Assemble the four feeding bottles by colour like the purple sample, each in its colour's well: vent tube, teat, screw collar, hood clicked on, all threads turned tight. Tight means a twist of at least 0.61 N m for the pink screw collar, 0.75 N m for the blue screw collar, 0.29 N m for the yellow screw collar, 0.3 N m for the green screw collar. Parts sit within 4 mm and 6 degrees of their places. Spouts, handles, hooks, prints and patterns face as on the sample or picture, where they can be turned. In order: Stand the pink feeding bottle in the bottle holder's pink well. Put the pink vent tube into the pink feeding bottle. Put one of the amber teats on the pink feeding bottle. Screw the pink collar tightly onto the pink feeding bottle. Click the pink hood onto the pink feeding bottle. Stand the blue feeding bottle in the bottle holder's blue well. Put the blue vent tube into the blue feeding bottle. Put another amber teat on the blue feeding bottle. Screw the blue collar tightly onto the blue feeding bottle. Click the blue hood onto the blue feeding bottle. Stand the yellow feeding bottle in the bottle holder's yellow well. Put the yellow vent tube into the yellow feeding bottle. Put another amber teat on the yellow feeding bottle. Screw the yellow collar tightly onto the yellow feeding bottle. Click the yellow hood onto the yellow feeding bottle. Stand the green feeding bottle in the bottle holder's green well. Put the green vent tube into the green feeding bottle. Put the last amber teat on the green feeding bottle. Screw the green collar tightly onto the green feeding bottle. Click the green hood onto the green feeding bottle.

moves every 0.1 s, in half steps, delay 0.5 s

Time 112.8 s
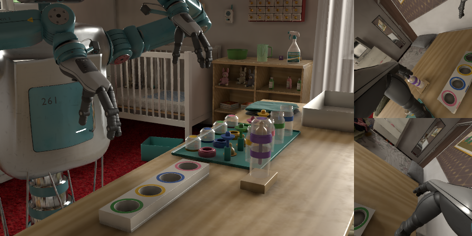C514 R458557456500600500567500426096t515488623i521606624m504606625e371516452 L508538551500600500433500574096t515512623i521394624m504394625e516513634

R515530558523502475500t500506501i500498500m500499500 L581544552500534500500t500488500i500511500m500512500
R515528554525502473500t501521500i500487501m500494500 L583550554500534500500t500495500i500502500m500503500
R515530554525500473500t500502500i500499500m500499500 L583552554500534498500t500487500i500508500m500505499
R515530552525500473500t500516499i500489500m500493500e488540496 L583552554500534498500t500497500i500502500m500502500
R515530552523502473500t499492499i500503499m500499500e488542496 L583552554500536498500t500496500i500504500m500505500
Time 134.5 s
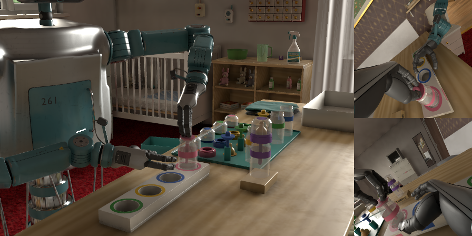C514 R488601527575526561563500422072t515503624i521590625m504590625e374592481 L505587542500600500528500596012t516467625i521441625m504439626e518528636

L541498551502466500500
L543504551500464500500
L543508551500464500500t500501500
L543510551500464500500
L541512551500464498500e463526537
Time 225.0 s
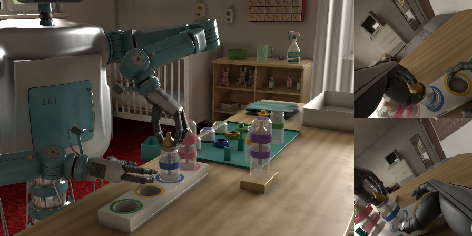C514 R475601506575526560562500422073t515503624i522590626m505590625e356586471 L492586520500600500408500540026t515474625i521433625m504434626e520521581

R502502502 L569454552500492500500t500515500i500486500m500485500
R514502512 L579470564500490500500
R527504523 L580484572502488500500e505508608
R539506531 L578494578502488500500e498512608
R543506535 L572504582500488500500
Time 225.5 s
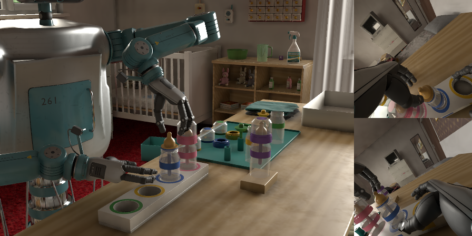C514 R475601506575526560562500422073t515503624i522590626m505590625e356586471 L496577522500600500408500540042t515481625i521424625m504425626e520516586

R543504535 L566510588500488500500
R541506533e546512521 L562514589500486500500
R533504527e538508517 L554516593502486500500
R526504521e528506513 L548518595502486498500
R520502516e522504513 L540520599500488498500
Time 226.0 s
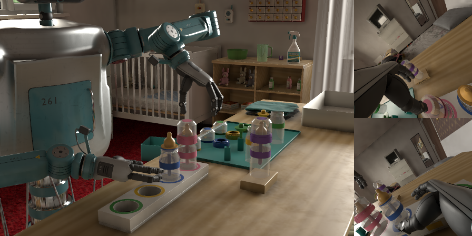C514 R480602510575526560563500422073t515503624i522590626m505590625e362588474 L516570539500600500405500531071t515496625i521410625m504410626e523517613

R518502512e518504512 L536522601500488500500
R510500508e510502508 L528526603500488500500
Re504502502 L522532603502488500500
L516538600502488500500
L510546598500488500500
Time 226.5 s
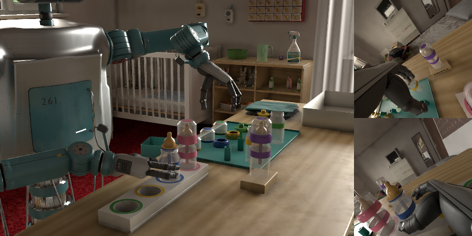C514 R490603518575526560562500422073t515503624i522590626m505590625e372591479 L531574563500600500402500519072t515496625i521410625m504410626e515527641

L504556592500490500500e413534552
L500566582500492500500
L501578562
L499584542
L497572522e484506504
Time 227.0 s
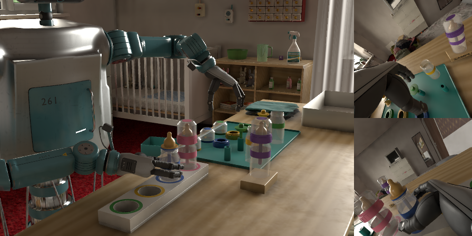C514 R492603520575526560562500422073t515503624i522590626m505590625e375592480 L538582590499600500400499509072t515496625i521410625m504410626e496539664

L500556508e500510496
L500540500500498498500
L500526498
R500500500 L500510498500500500500
L500502500
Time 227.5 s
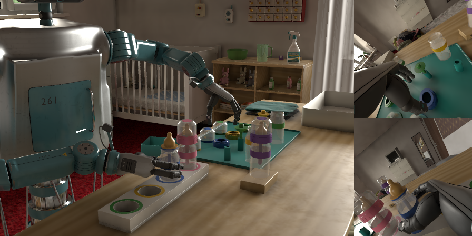C514 R492603519575526560562500422073t515503624i522590626m505590625e375592480 L539600609499600500400499503072t515496625i521410625m504410626e478544674

hold
hold
L500500500
hold
hold
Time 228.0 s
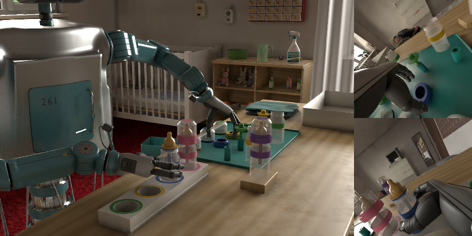C514 R492603519575526560562500422073t515503624i522590626m505590625e375592480 L538610610500600500400500502072t515496625i521410625m504410626e479545674

Rt500506500i500497499m499495500 L500512500
L500524500
Rt500506500i500496499m500495500 L500528500
Rt500505500i500494500m500495500 L500526500
Rt500505500i500494500m500495500 L500522500e512488498
Rt500505500i500494500m500495500 L500516500e514488494
Rt500504500i500494500m500495500 L500510502e508490498
Rt500504500i500495500m500496500
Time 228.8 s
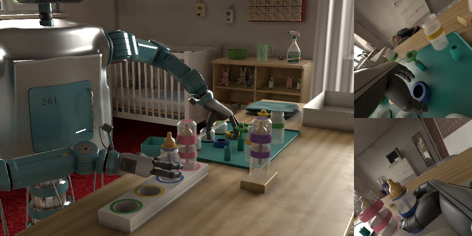C514 R492603520575526560562500422064t515507624i521587625m504586625e375592480 L538613610500600500400500503072t515496625i521410625m504410626e479545673

Rt500501500i500499500m500500501
Rt501518498i499490499m500496499
Rt503535491i499479496m500490497
Rt504546484i499470492m500484495
Rt504544485
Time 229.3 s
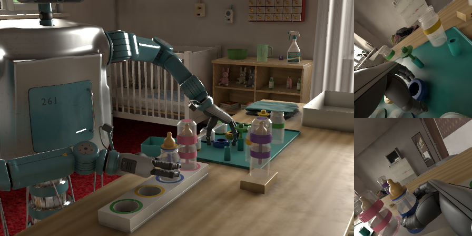C514 R492603520575526560562500422053t515512624i521580625m504580625e375592480 L538617611500600500400500502072t515496625i521410625m504410626e482544672

Rt504545484i499468491m501482495
Lt500498500i500502500m500502500
Lt500496500i500505500m500505500
hold
Lt500496500i500505500m500505500
Lt500496500i500505500m500505500
Lt500496500i500505500m500505500
Lt500496500i500505500m500506500
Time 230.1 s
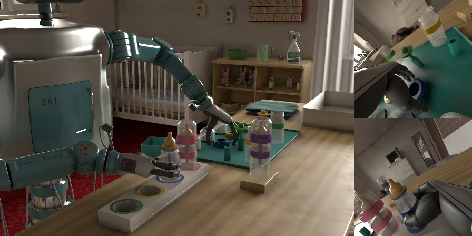C514 R492603520575526560562500422048t515516624i521578625m504579625e375592480 L538617611500600500400500503071t515496625i521410625m504410626e482543672

Lt500496500i500505500m500506500
Lt500501500i500500499m500506499
Lt500495500i500503500m500502499
Lt501482498i500509499m500504498
Lt502471495i499517498m500507498
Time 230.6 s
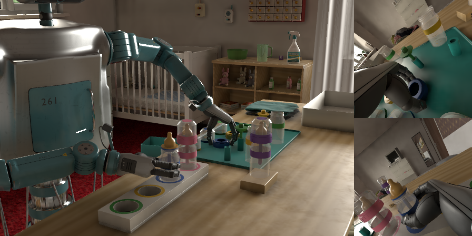C514 R492603520575526560562500422048t515515624i521578625m504578625e375592480 L538617611500600500400500502057t515490625i521418625m504418626e482543672

L500498500t502470494i499518497m500509498
L500488500t502470494i499521496m501512498e504490498
L500472500e502482504
Re502500502 L500450498m501512497e492482506
Re498502500 L500432498e484488510
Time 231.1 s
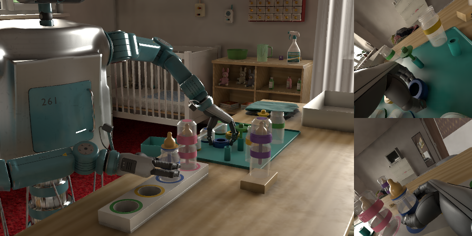C514 R492603520575526560562500422048t515515624i521578625m504578625e375592480 L538617611500600500400500502053t515489625i521421625m504422625e482543672

L500414488e490492504
L503404474e508494496
L503412448e543494477
L502426424e575492460
L498442408
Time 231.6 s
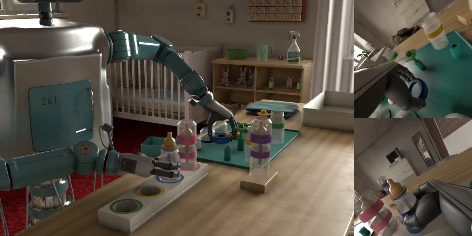C514 R492603520575526560562500422048t515515624i521578625m504578625e375592481 L539611610500600500400500502051t516488625i521422625m504422626e481540673

L494454400
L486464398
L482468396
L476470397
L470472397
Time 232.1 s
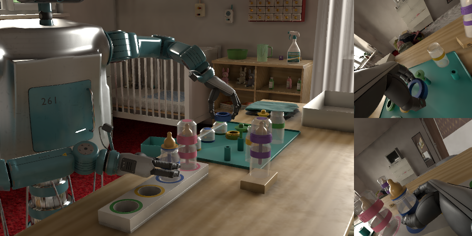C514 R492603520575526560562500422048t515515624i521578625m504579625e375592481 L539589600500600500400500503051t516488625i521422625m504422625e488539670

L462472401e557460387
L456472403e545456385
L450470407e533458385
L446472411e521462382
L440472413e511464384
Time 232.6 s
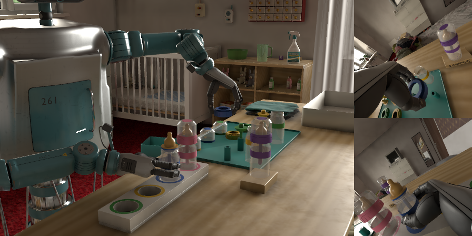C514 R492603520575526560562500422048t515515624i521578625m504578625e375592481 L535579573500600500400500502051t516488625i521422625m504422625e512531647

L432474416e501458384
L426476420e483440388
L424482424e467424391
L420496430t501469494m500511498e456428397
L419514438e456456401
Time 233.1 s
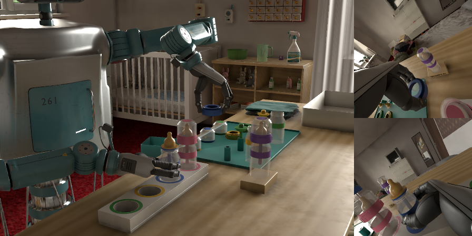C514 R492603519575526560562500422048t515515624i521578625m504578625e375592481 L523571548500600500400500502051t516488625i521422625m504422625e523520617

L435544454
L459568469
L480570486
L494556496
L498538500
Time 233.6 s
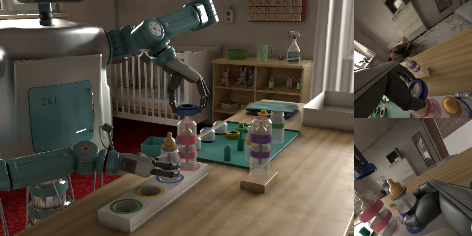C514 R492603519575526560562500422048t515515624i521578625m504579625e375592481 L503567527500600500400500502051t516488625i521422625m504422625e517504587

L500526500
hold
L502504500
hold
hold
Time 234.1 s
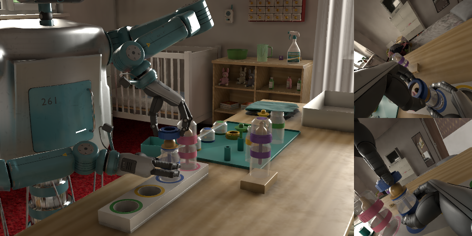C514 R492603520575526560562500422048t515515624i521578625m504579625e375592481 L493581520500600500400500502051t515488625i521422625m504422626e513509572

hold
L500500500
L500502500
L500504500
L500508500
L500510500
L500510500
L500510500
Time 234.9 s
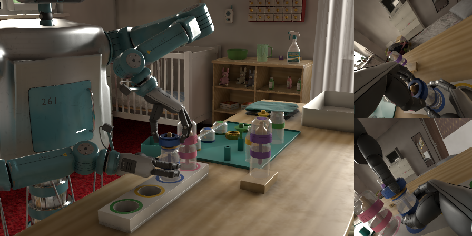C514 R492603520575526560562500422048t515515624i521578625m504579625e375592481 L493585520500600500400500503051t515488625i521422625m504422626e513512571

L500510500
L498510500e496500494
L498508500
L500506500
L500506500
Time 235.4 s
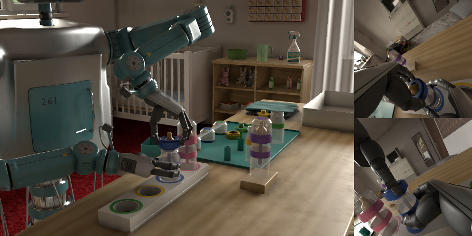C514 R492603520575526560562500422048t515515624i521578625m504579625e375592481 L493586520500600500400500502051t515488625i521422625m504422626e513513571

L500504500
hold
hold
L500504500500520500500t503463490i499524494m501513496
L500504500500544500500t503462490i499525494
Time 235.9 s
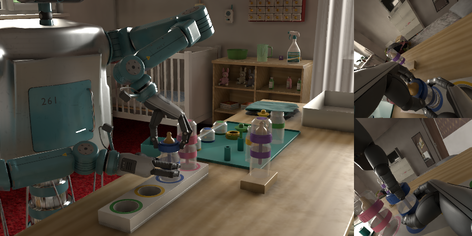C514 R492603520575526560562500422048t515515624i521578625m504578625e375592481 L493589520500600500400500503051t515488625i521422625m504422626e513513570

L500504500500570500500t503461489m501514496e523492553
L498504500500590500500i500526494
L498504502500600500500e530496591
L498504502500602502500
L498504502500602502500e520500598
L498504502500602500500
